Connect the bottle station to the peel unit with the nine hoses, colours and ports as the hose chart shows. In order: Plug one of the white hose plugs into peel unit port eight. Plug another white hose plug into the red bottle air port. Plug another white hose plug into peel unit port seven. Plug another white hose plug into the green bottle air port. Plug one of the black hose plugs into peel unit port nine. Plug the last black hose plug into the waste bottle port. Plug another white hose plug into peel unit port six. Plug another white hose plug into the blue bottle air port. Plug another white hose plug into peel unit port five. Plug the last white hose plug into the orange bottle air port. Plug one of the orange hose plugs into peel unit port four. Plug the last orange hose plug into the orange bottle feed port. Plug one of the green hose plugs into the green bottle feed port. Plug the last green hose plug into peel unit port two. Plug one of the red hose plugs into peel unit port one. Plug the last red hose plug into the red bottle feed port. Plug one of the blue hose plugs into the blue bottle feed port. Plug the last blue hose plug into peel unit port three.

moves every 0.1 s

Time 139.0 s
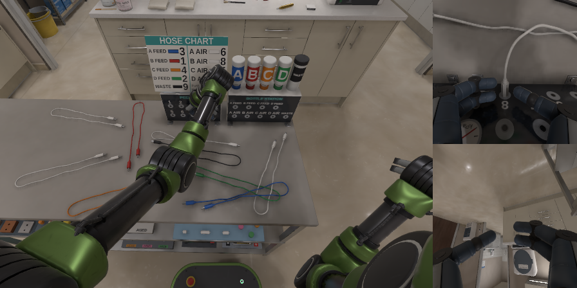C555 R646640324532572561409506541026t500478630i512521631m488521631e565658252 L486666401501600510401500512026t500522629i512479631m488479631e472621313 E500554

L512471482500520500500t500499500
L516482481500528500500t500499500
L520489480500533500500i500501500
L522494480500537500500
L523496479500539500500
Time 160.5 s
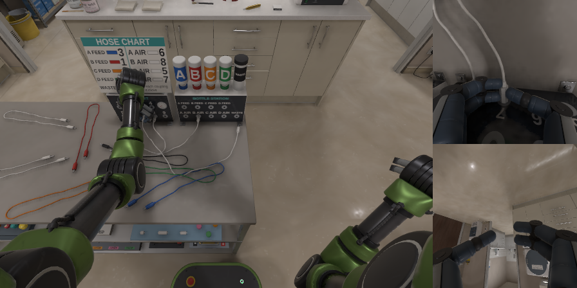C555 R646640325532572562409505541026t500478630i512521631m488521631e565658254 L421673403518598507402517511004t500509625i512489630m488488631e437628313 E500554

L499499509
L499499505
L500499501
L500499498
L500499496
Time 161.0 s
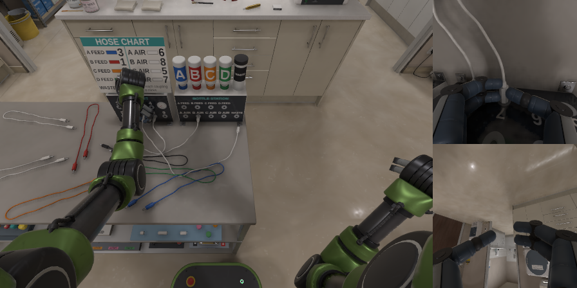C555 R646640325532572561409506541026t500478630i512521631m488521631e566658253 L421673402517598508402517511004t500509625i512489630m488488631e437630311 E500554

L500499496
hold
hold
hold
hold
R492502511498499501500 L500498499t500486491
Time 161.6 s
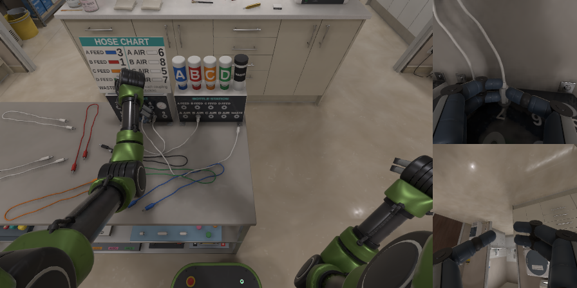C555 R646640324532572561409506541026t500478630i512521631m488521631e566658252 L421672401518598508402517511004t500509625i512489630m488488631e438630310 E500554

R484506525496498502500 L500497500t500492495i500509494m500510493
R475510541494497504500 L500496500t500503501i500499498m500500497
R470513549492497504500 L499492498t500511504i500491500m500492499
R466515555491497505500 L498480493501500500500t500513504i500490500m500491499
R464516557490496505500 L494469485502499500500t500511504i500491501m500491501
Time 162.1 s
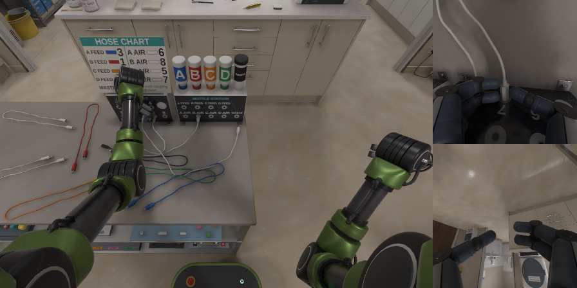C555 R636645341527579555407505538026t500478630i512521631m488521631e568656261 L421670401517598508402517511018t500518628i512483630m488483630e437630310 E500554

R463515559490496505500 L484463473505496501500t500505502i500496501m500496501
R464515558490496505500 L472465460508492502500t500501500
R466514555491496504500 L461473450511489503500
R468513550492496504500 L454480445512488503500
R472511544493496504500 L451484444513487504500
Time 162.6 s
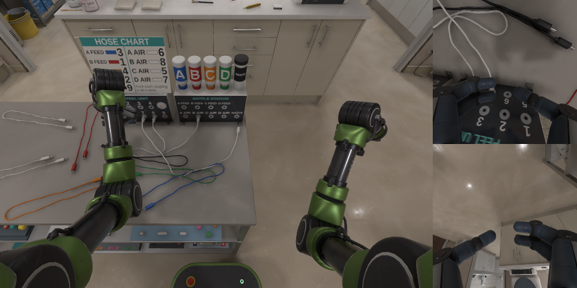C555 R622652364519587545405504532026t500478630i512521631m488521631e569651279 L411657387513597520401513503027t500523629i512479631m488479631e434641297 E500554

R476509537494497503500 L450486443513487505500
R485505523 L451486443513487506500
R493502510 L451486443513488506500
L451486444513488507500
L451486444513488508500
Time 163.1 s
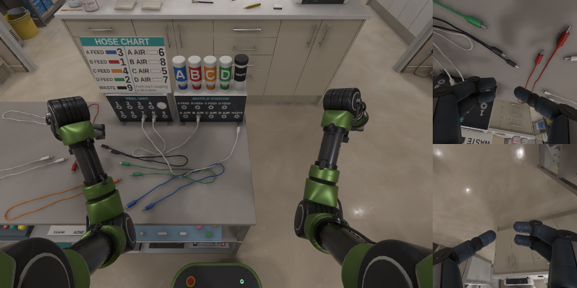C555 R614655376515591539404503529026t500478630i512521631m488521631e568647287 L387650361499590543401506484027t500522629i512479631m488479631e431652276 E500554

L452486444512488508500
L452486445512488508500
L454487447511489508500
L457488450511489508500
L462489456509491508500
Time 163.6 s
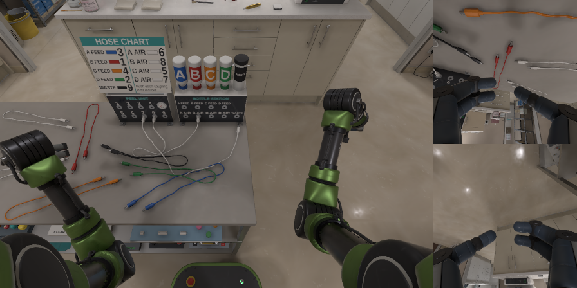C555 R614655376515591540404503529026t500478630i512521631m488521631e568647287 L366644338480580557405499468027t500522629i512479631m488479631e432657260 E500554

L468490462508492507500
L474492470506494506500
L480495477505495505500
L488496485
hold
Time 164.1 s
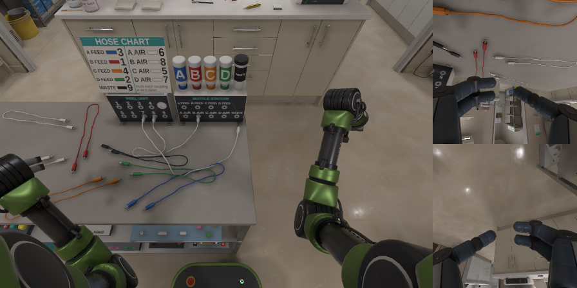C555 R614655377515591540404503529026t500478630i512521631m488521631e568647287 L354641326469572562409495459027t500522629i512479631m488479631e434658253 E500554

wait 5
L501500499
hold
hold
hold
hold
B500506500
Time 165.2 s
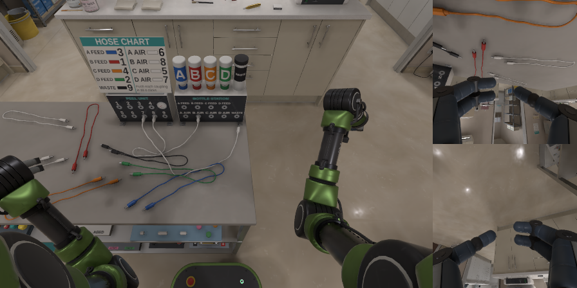C555 R614655377515591540404503529026t500478630i512521631m488521631e568647287 L354641325468572562409495459027t500522629i512479631m488479631e435658252 E500554

B500516500
B500528500
R495497499500500500500 B500539500
B500549500
B500556500
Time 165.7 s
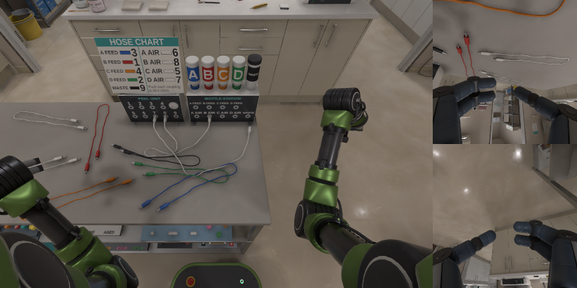C555 R613655377514591540404503529026t500478630i512521631m488521631e564647287 L353640325468572562409494459027t500522629i512479631m488479631e430658252 E500554

B500562500
B500565500
B500567501
B500566501
B500564500
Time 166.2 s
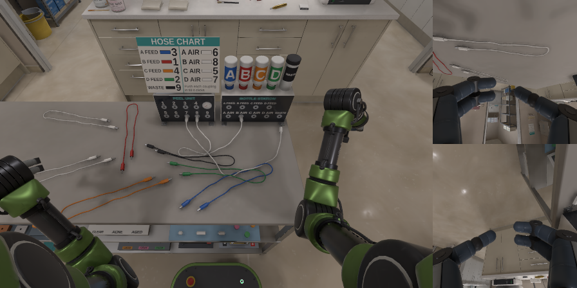C555 R614655377514591539404503529026t500478630i512521631m488521631e565647287 L354641325468572562409495459027t500522629i512479631m488479631e431658252 E500554

B500559500
B500552500
B500543500
B500533500
B500522500
